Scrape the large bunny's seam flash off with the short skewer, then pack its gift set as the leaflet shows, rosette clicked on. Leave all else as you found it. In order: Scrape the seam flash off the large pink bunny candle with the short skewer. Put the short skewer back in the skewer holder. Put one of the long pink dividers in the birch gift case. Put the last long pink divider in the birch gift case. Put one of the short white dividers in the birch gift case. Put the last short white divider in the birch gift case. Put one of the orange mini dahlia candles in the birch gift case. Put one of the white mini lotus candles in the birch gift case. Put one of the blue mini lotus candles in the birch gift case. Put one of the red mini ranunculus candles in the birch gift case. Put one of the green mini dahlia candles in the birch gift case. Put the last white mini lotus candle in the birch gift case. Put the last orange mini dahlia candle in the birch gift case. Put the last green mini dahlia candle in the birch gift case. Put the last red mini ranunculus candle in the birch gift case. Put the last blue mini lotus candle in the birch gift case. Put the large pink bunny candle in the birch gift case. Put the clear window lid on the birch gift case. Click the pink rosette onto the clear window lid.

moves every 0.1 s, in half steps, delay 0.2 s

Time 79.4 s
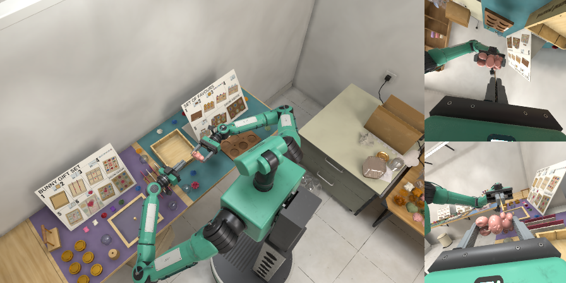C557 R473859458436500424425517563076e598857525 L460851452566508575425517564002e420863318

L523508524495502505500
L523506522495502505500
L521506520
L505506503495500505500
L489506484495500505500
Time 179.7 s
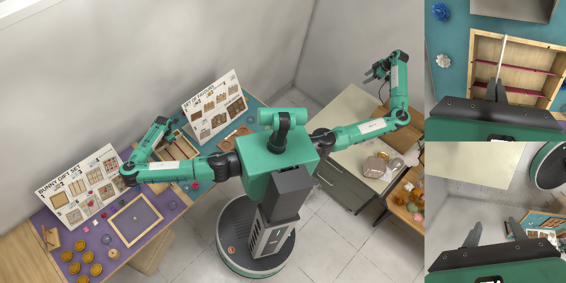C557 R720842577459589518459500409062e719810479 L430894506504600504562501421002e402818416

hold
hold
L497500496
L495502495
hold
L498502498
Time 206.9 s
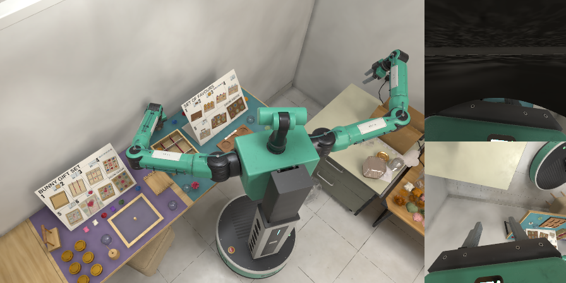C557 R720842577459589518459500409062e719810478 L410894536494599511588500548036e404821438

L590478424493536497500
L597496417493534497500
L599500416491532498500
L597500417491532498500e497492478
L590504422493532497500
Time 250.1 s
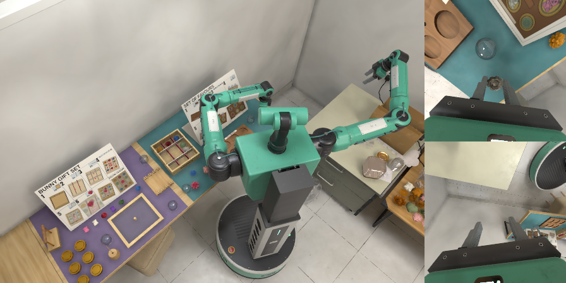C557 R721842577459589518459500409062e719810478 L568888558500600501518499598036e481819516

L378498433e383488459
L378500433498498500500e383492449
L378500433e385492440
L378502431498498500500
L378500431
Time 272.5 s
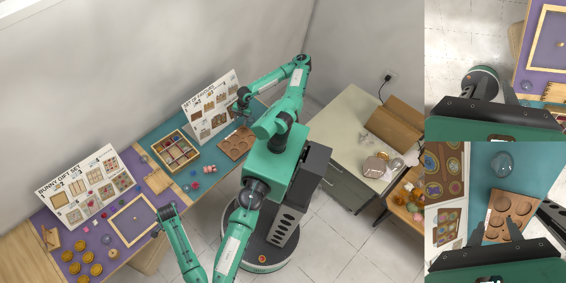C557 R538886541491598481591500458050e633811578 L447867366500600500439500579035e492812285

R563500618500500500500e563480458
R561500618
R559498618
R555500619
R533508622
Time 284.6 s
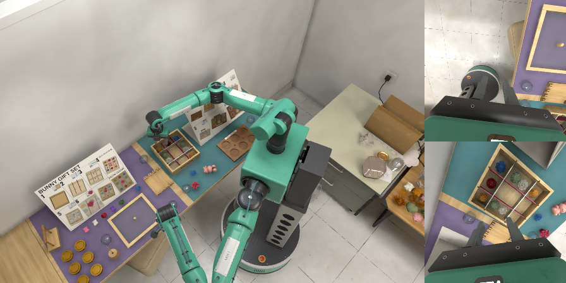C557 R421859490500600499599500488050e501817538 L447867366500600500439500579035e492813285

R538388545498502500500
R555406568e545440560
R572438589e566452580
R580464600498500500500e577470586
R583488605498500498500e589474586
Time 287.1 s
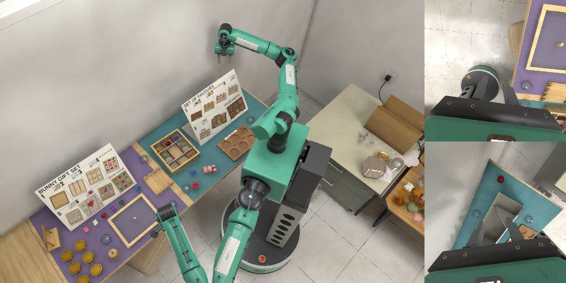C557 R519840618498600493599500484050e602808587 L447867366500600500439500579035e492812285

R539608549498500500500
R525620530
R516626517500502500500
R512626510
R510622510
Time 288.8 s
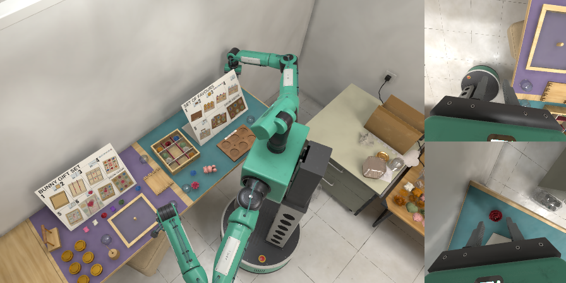C557 R529897631499600491598500483050e606819587 L447867366500600500439500579035e492812285

R500498498
hold
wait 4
R503510495
R505526493
R505540493
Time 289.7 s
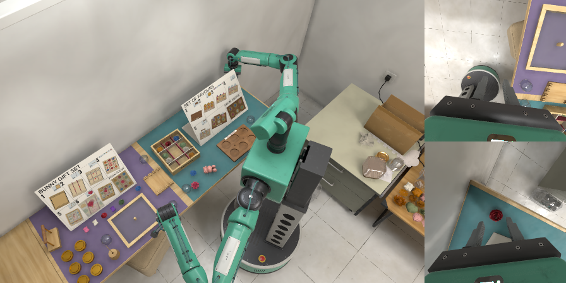C557 R528897630499600491598500483050e606819587 L447867366500600500439500579035e492812285

R503546493
R501540494
R499528496
R500514498
hold
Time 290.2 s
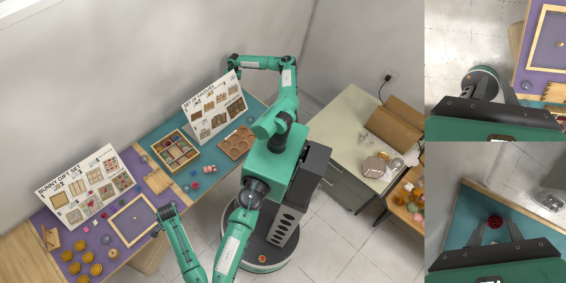C557 R529908629499600491598500483050e604822587 L447867366500600500439500579035e492812285

hold
R502496500500500500460
R502496500500500500460
R502498498500500500460
R502498498500500500490
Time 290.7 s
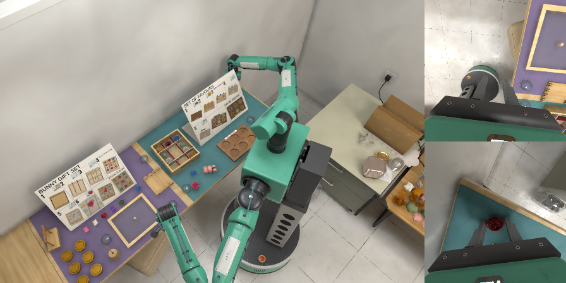C557 R529909629499600491598500483038e604822587 L447867366500600500439500579035e492812285

R502498498500500502490
R502498500500500502490
hold
hold
hold
hold
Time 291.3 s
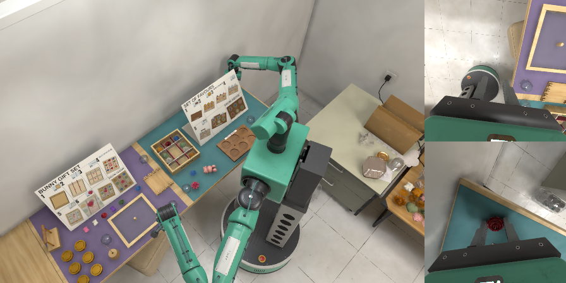C557 R529909629498600491598500483038e604822587 L447867366500600500439500579035e492812285

hold
R500490498
R500482500
R502474502
R502466502
R502452500500498500500
R502436498500494500500
R502414498500492500500
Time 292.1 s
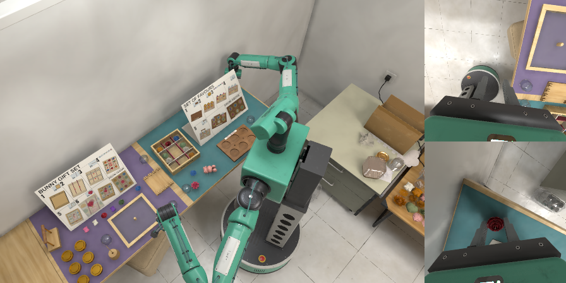C557 R529901630498600491599501483038e606820587 L447867366500600500439500579035e492812285

R502394500502492500500
R502380498502490498500
R502370500500488498500
R502366498500488500500
R501366494502488500500e495474503
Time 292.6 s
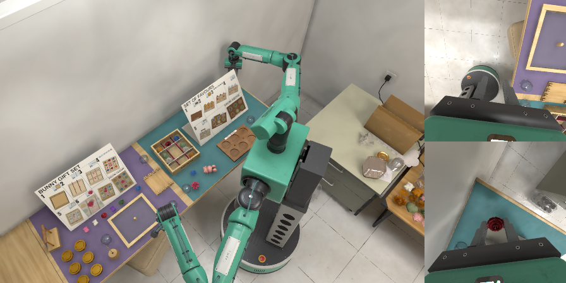C557 R529873630499600492600500492038e610815586 L447867366500600500439500579035e492812285

R492370481502488500500e486472503 Le498496500
R482376465502486500500
R469396439502486500500
R456418415500486500500
R446450397500486498500
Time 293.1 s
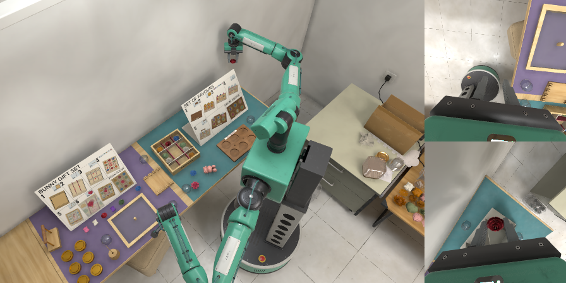C557 R525840622499600494600501503038e607809587 L447867366500600500439500579035e492812285

R441474386500486498500
R438490380500488500500e460490504
R439498382500490500500
R438498380500490500500
R436500380500488500500
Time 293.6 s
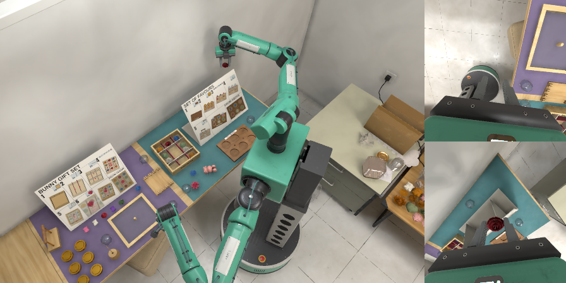C557 R511833596501600495599500514038e598806588 L447867366500600500439500579035e492813285

R437500382500488502500
R439500382498488500500
R439500382498490500500
R439500382500490500500
R439500382500488502500e403482483
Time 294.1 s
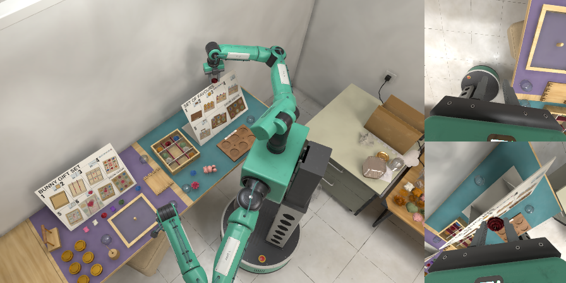C557 R494833565502600496597500524038e578805588 L447867366500600500439500579035e492813285

R439498382500488502500e399484478
R439498384500490502500e396486471
R439500384500490500500e398466462
R440498386500488500500e401460455
R439498384500488502500
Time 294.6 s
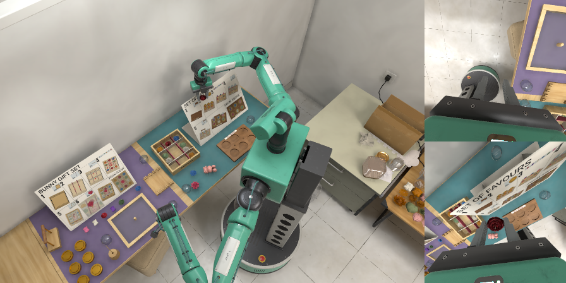C557 R477833533501600497594500534038e551799581 L447867366500600500439500579035e492813285

R439502384500490502500
R440510386500490502500
R443528391500488502500
R447550401500486502500
R457580419500486502500
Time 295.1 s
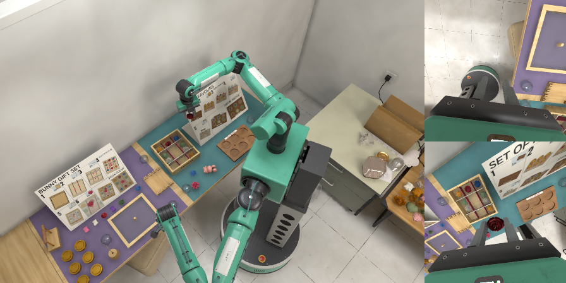C557 R459836499502600498590499544038e524796564 L447867366500600500439500579035e492813285

R467604437500486502500
R479620459500486502500
R489626476500488502500
R495628487498490502500
R496626491500490502500
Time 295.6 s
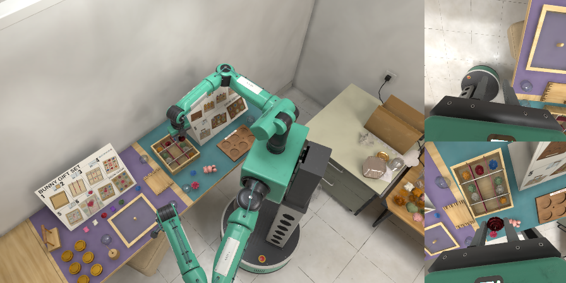C557 R450863483501600500583499555038e512809553 L447867366500600500439500579035e492813285

R496610491500490502500
R496588491500492502500
R499562494500496502500e493528487
R502542498500496502500
R502518500
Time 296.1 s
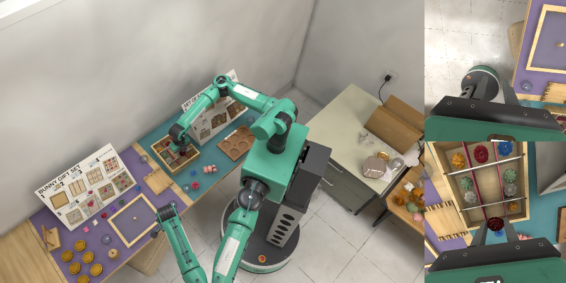C557 R449891480501600500579500562038e510823550 L447867366500600500439500579035e492813285

hold
R502498502
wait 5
R504498501
hold
hold
hold
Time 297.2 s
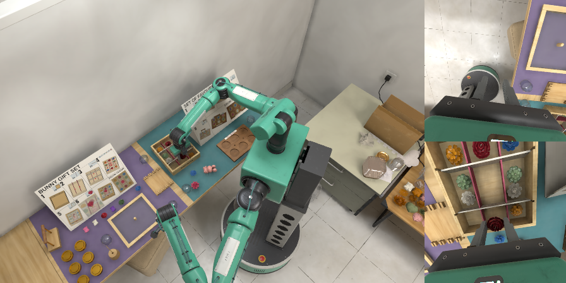C557 R449893480500600500578500562038e510824550 L447867366500600500439500579035e492812285

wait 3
R502510502
R501522504
R500532502
R502532500
R504534499
R504534499
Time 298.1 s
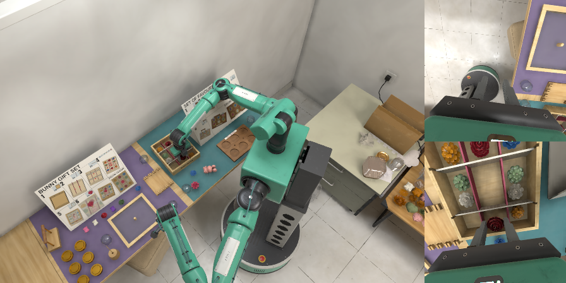C557 R449899480500600500578500562038e510827549 L447867366500600500439500579035e492812285

R502532500
R502526502
R502516502
R502504502
hold
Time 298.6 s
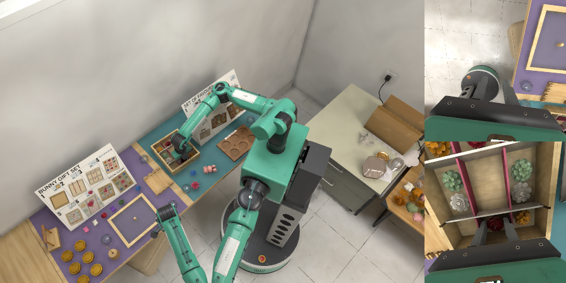C557 R449907480500600500578500563038e510832548 L447867366500600500439500579035e492812285

hold
R502500502500500500510
R502500502500500500503
hold
hold
hold
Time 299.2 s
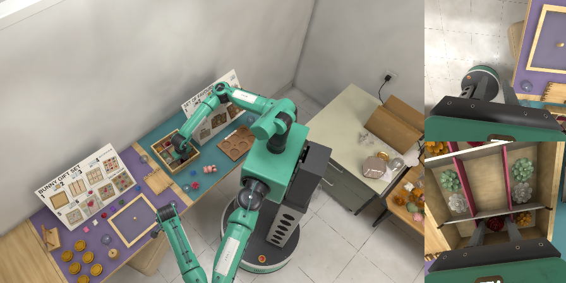C557 R449907480500600500578500563041e510832548 L447867366500600500439500579035e492812285

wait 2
R502484502
R502468502
R502448500
R505434497500498500500
R517434482500492500500
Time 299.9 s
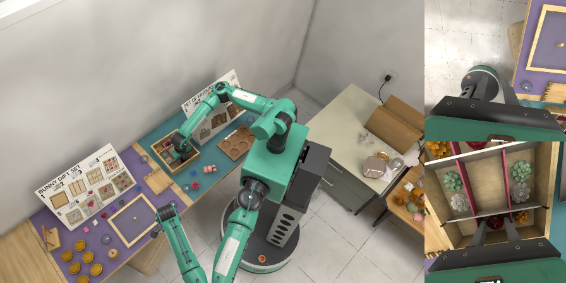C557 R449901480500600500578500563041e510829549 L447867366500600500439500579035e492812285

R533448462500486500511
R549470441500484500500
R559490429500484500500
R554512436500484500500
R541526451500486498500e485512477
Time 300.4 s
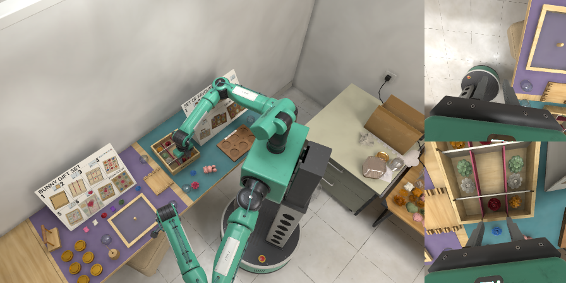C557 R458890469500600500570500571052e508824547 L447867366500600500439500579035e492812285

R525530472500490498500
R514524487500494500500
R507514496
hold
hold
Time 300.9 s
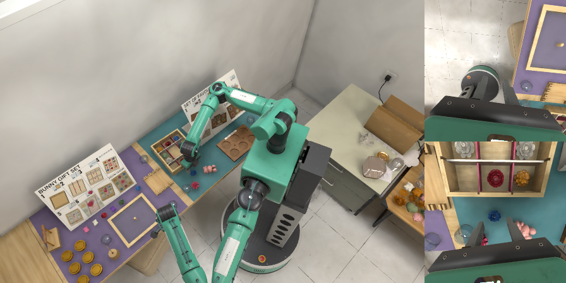C557 R464897461500600500564500577052e506827543 L447867366500600500439500579035e492812285

hold
hold
R502512498
R503526495500498500500
R503540495
R502544498
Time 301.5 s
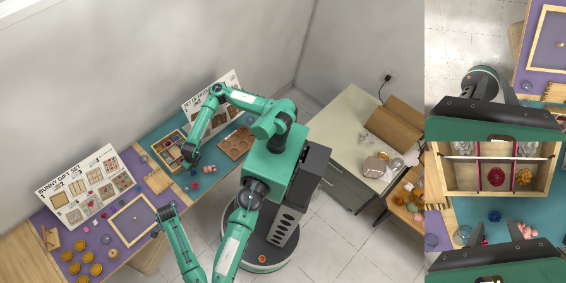C557 R464900461500600500564500577052e506828543 L447867366500600500439500579035e492812285

R502538500
R504528501
R504514501
R502504502
hold
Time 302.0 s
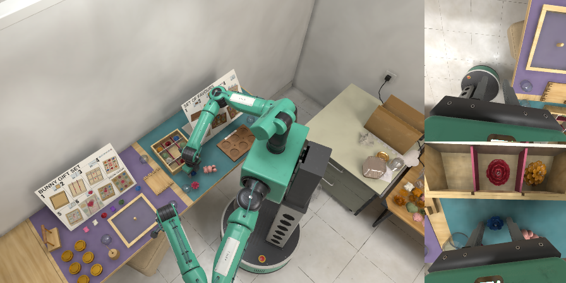C557 R464909461500600500564500577052e506833541 L447867366500600500439500579035e492812285

R502498500498500500460
R502498500498500500460
R502498502500500500460
R502498502500500500490
R502498500500500500490
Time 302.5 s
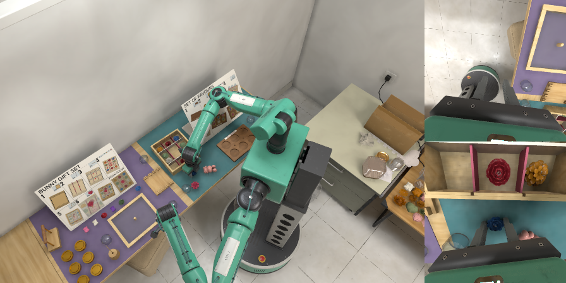C557 R464909461500600500564500577037e506834542 L447867366500600500439500579035e492812285

R502498500500500500490
hold
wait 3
R502480502
R502458502
R502434502500488500500
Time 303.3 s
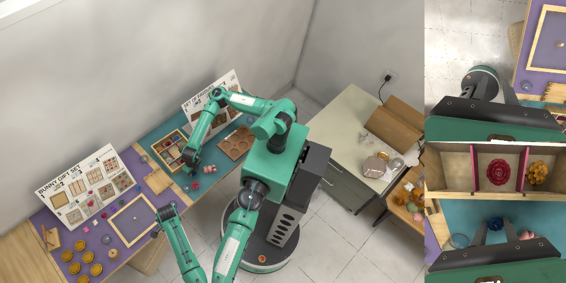C557 R464906461500600500564500577037e506833542 L447867366500600500439500579035e492812285

R498422502500476500500
R474420512500464500500
R443430522500456500500
R415458532500456500500
R401486537498458502500
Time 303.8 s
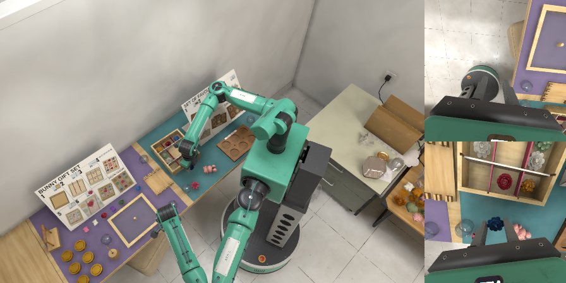C557 R458889463501600500543500590037e504822543 L447867366500600500439500579035e492812285

R413508532498464502500
R432520526500470502500
R460528514500478502500
R481528508500486502500
R495516505500492502500
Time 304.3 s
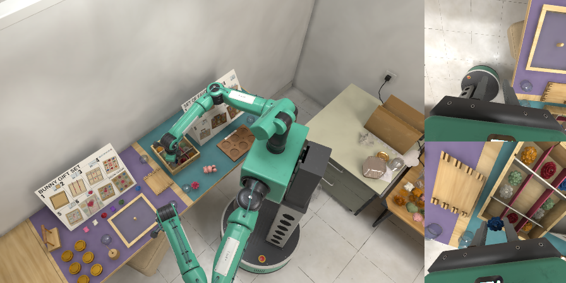C557 R437891470501600500514500599037e501822537 L447867366500600500439500579035e492812285

R500504502
hold
hold
hold
R503510504
R503524505
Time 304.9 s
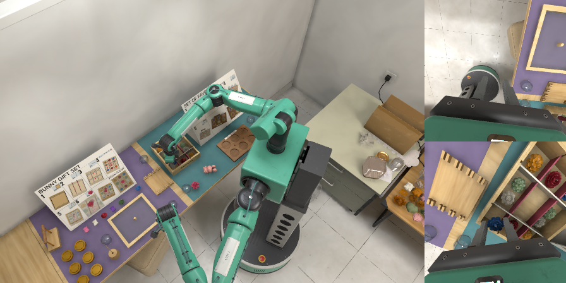C557 R436893470500600500510500599037e501823536 L447867366500600500439500579035e492812285

R503534504
R502536500
R502534498500500502500
R502528500
R502516502
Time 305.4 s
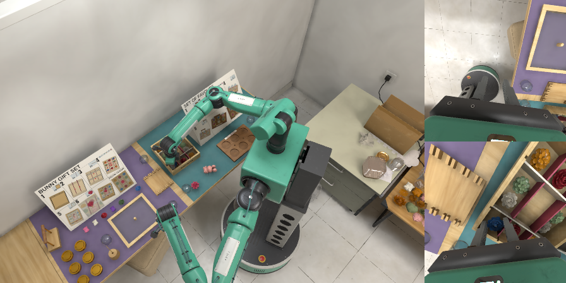C557 R436903470500600500510500599037e501828535 L447867366500600500439500579035e492812285

hold
hold
hold
R502498500500500500510
R502498500500500500503
hold
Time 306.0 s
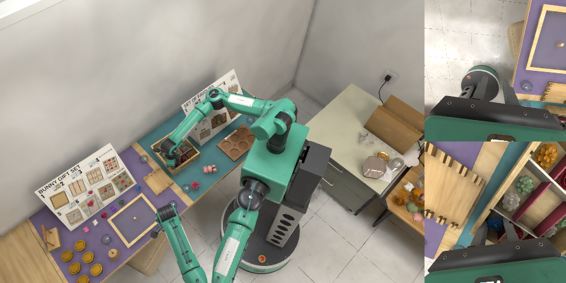C557 R436904471500600500510500599038e501829535 L447867366500600500439500579035e492812285

hold
R504498501
hold
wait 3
R502488502500500500496
R502476502
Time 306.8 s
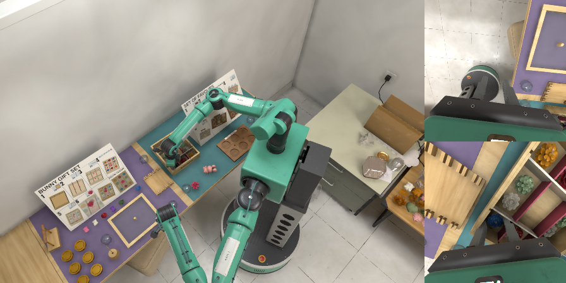C557 R436904471500600500510500599038e501829535 L447867366500600500439500579035e492812285

R502460502
R504448499
R512436498500496500500
R528432498500490500530
R566448494500484500500e518466535
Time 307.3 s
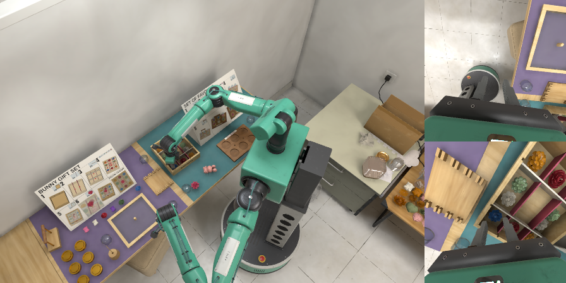C557 R438891470500600500508500600036e501823537 L447867366500600500439500579035e492812285

R605470493500482500500e525476544
R629488490500482498500
R634494488500484498500
R634502488500484498500
R628508488500482498500
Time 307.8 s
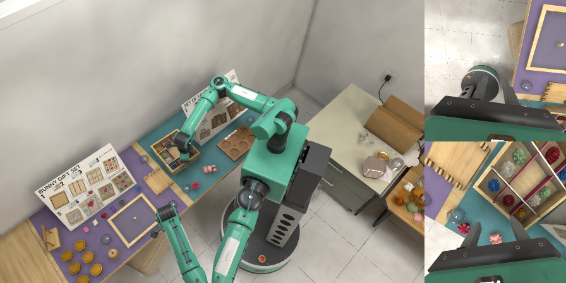C557 R463885468499600500494500600066e508818549 L447867366500600500439500579035e492812285

R604526491500484498500
R578542492500486498500
R546546495500490498500
R524536497500494498500
R510520500
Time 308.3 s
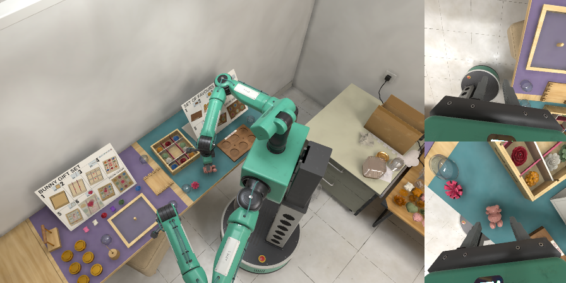C557 R486893466500600500481500598066e513823554 L447867366500600500439500579035e492812285

hold
hold
hold
hold
R504512499
R506528499500502502500
